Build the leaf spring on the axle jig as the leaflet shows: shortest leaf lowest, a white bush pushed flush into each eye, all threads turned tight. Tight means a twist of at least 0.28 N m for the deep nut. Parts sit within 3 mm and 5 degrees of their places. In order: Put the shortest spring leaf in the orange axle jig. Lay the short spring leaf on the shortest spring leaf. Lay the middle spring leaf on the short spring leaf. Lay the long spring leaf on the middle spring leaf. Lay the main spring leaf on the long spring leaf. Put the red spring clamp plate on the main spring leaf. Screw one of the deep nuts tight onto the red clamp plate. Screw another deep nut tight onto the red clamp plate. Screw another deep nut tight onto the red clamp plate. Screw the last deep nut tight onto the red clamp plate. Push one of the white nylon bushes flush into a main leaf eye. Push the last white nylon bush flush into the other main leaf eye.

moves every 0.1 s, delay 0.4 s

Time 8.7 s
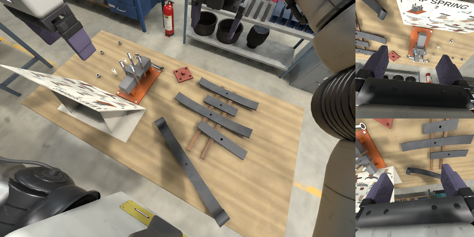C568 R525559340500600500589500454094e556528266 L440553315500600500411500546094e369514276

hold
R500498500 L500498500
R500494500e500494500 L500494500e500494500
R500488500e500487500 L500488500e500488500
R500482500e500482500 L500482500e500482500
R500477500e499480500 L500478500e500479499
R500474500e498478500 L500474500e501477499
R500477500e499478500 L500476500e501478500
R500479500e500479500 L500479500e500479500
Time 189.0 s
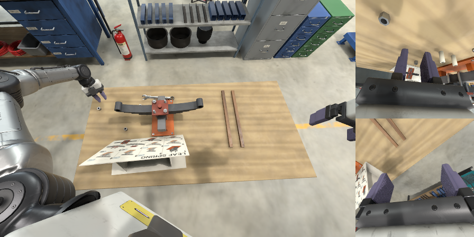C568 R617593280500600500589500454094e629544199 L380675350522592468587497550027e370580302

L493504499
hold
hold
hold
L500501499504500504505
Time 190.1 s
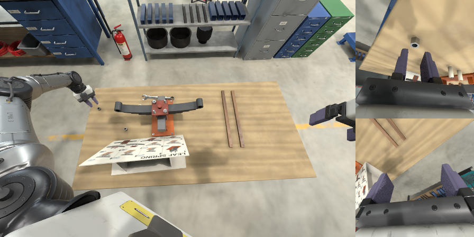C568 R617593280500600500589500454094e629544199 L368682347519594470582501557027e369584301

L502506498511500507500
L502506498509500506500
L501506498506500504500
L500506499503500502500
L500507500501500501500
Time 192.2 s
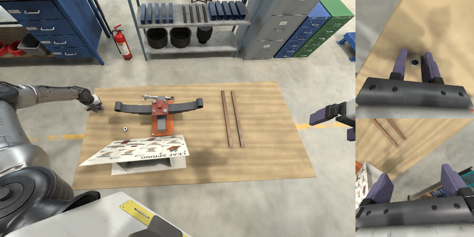C568 R617593280500600500589500454094e629544199 L369693345499600500583501556026e364582296

L500476500500499500500
L499464501500497500500
L501455500500492500500
L510453500500478500500
L520457500500465499500
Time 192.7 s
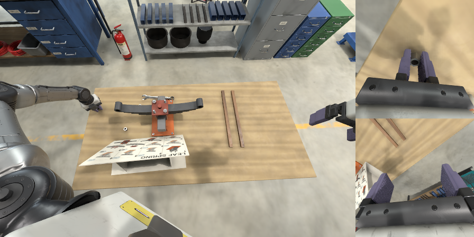C568 R617593280500600500589500454094e629544199 L369691345499600500583501556018e363581295

L533466500500458499500
L542475500500456500500
L548480500499456500500
L549482500500456499500
L548482500500456499500
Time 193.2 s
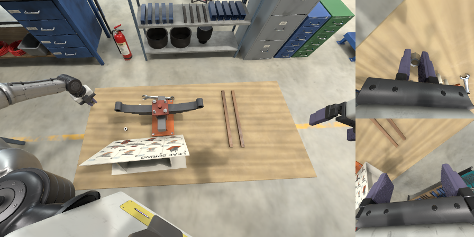C568 R617593280500600500589500454094e629544199 L373669345499600500563500578018e355572284

L548482500500456500500
L548482500499456500500
L549482500500457499500
L548482500500457499500e515499521
L547482500500456500500e518497523
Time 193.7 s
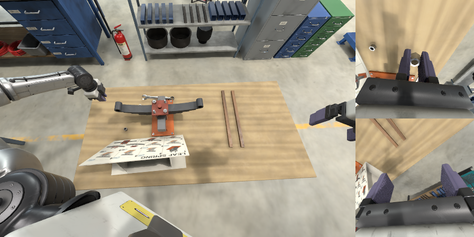C568 R617593280500600500589500454094e629544199 L399657345500600500480500598018e357572288

L548482500500456500500e520497524
L548483498500456499500e521499523
L547485494500456499500e523498523
L547488488500456500500e524501522
L545495480500456500500e523502520
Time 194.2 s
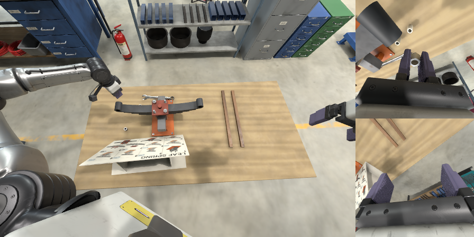C568 R617593280500600500589500454094e629544199 L422648345500600500420500560018e364572297

L543500473499456499500
L541502469500456499500
L539503469500457500500
L536505471500460500500
L532507475500464499500e526506515
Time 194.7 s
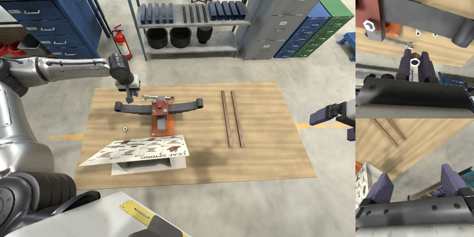C568 R617593280500600500589500454094e629544199 L449641338500600500403500477018e378572310

L521512483500474499500e519507510
L510515492500485499500
L503511497499493500500
hold
hold
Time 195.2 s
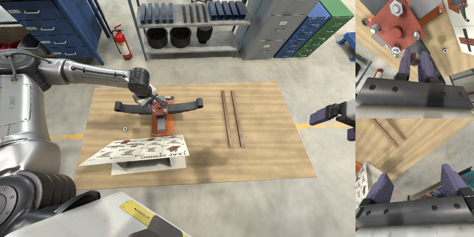C568 R617593280500600500589500454094e629544199 L468644324500600501441500419018e390576318

hold
L499506500
L499511499
L500513499
L500511500
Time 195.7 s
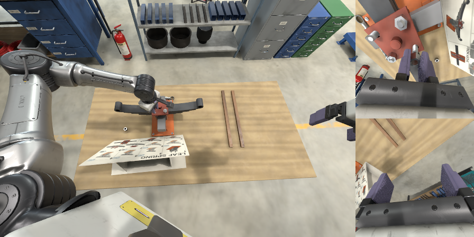C568 R617593280500600500589500454094e629544199 L470648323500600500449500414018e392577319

L500510500
L500507500
L500504500
hold
hold
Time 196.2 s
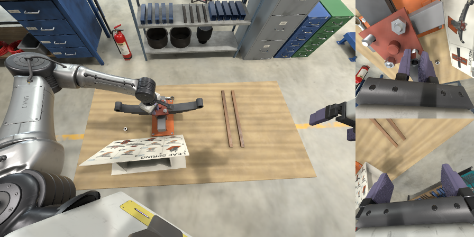C568 R617593280500600500589500454094e629544199 L470652322500600500449500414018e392580319

L500502501501522500500
L500502501501545500500e502494502
L500502501500555500500
L500502501500556500500
L500502501501556500500e503495502
L500502501500555500500
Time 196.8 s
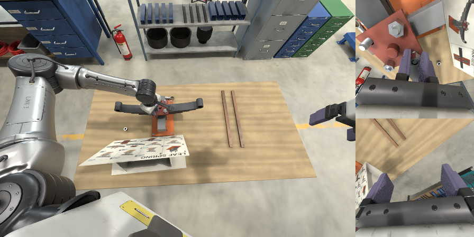C568 R617593280500600500589500454094e629544199 L470654322500600500440500420018e393580319

L500502501500555500500
L500502501500556500500e502494502
L500502501500556500500
L501502501500556500500
L501502501500556500500e505493503
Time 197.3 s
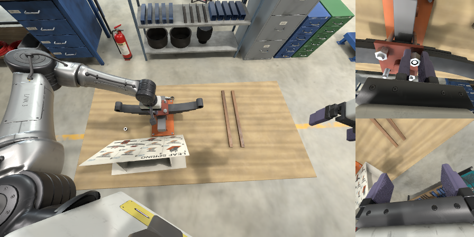C568 R617593280500600500589500454094e629544199 L470654322500600500400500508018e394577320

L501502501500556500500
L501502501500555500500
L501502500500555500500e503495502
L501502500500556500500
L501502500500556500500e505492503
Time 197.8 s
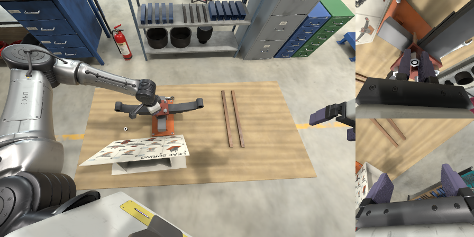C568 R617593280500600500589500454094e629544199 L469654322500600500454500589018e395574321

L501502500500556500500
L501502500500556500500
L501502500500556500500e504494502
L501502500500555500500
Re500498500 L501502500500555500500e499503500
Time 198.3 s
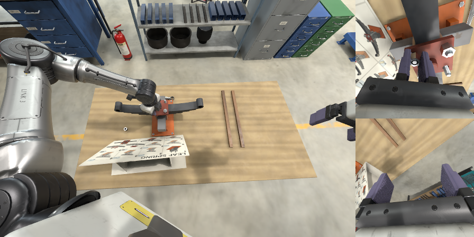C568 R617593280500600500589500454094e629544199 L469654322500600500550500587018e397570322

L500502499500556500500
L500502499500556500500
L500502499500556500500
Re500499500 L500502500500555500500e499502500
L500502500500556500500
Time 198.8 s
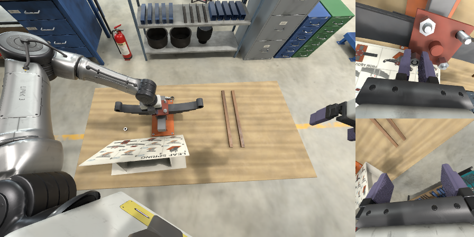C568 R617593280500600500589500454094e629544199 L470654323500600500600500504018e398568322

L500502500500556500500
L500502500500552500500
L500502500500533500500
hold
L499502500500502500500
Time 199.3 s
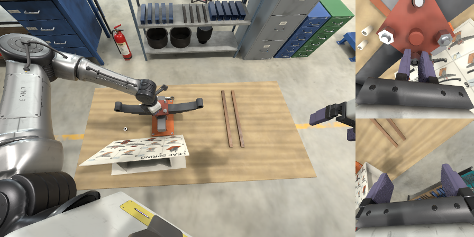C568 R617593280500600500589500454094e629544199 L470654322500600500556500417018e398569322

hold
L500500500
hold
hold
hold
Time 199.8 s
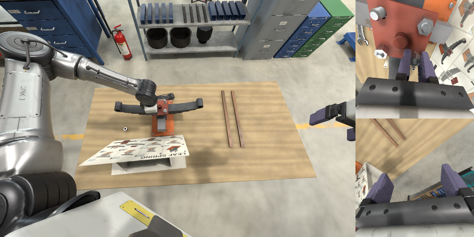C568 R617593280500600500589500454094e629544199 L470654322500600500510500401018e398568322

L500500500500500500510
L500500500500500500508
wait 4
L500500500500498500500
L500501500500482500500
L499502500500461500500
L499501500500449500500
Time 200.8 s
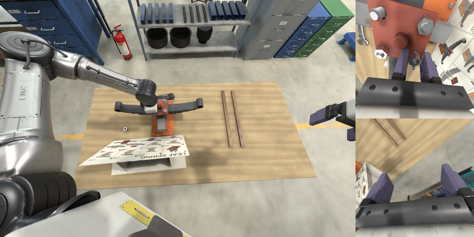C568 R617593280500600500589500454094e629544199 L470654322500600500510500401026e399568322

L500500500500446500500e498504499
L500500500500445500500
L500500500500445500500
L499501500500445500500
L500500500500445500500
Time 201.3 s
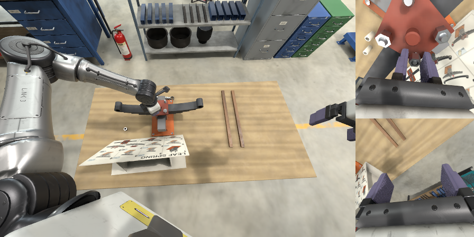C568 R617593280500600500589500454094e629544199 L469655322500600500570500428026e397570322

L501500500500445500500e498505499
L501500500500445500500
L500500500500445500500
L499500500500445500500e497505498
L500500500500445500500
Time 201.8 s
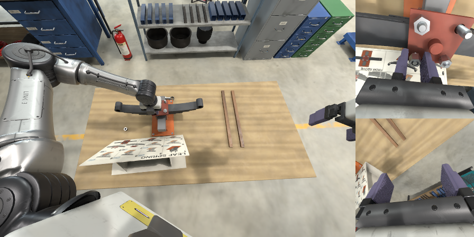C568 R617594280500600500589500454094e629544199 L469655322500600500599500511026e396574321

L500500500500445500500
L500501500500445500500e498504499
L500500500500445500500
L500500500500445500500
L500500500500445500500
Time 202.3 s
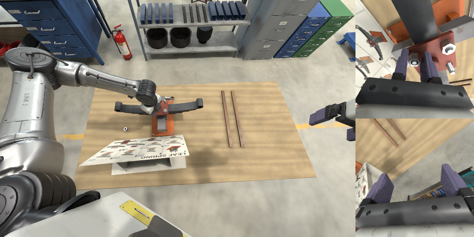C568 R617593280500600500589500454094e629544199 L470655323500600500544500590026e394577320

L500500500500446500500e497505498
L500500500500446500500
L500500500500445499500
L500500500500445499500e498504498
L500500500500445500500
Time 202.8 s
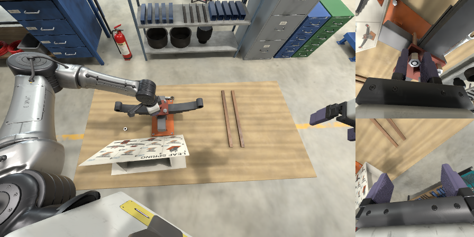C568 R617593280500600500589500454094e629543199 L470655322500600500447500585026e393580319

L500500500500445500500
L500501500500445500500
L500500500500447500500e500504499
L500500500500463500500
L500500500500484500500
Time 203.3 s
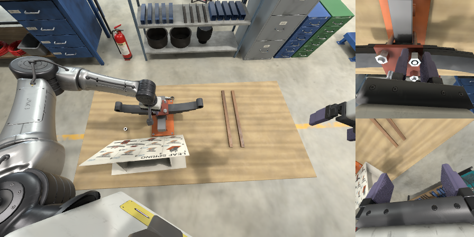C568 R617593280500600500589500454094e629544199 L470655323500600500400500501026e392582318

hold
L500500500
L500500500500501500474
hold
L500500500
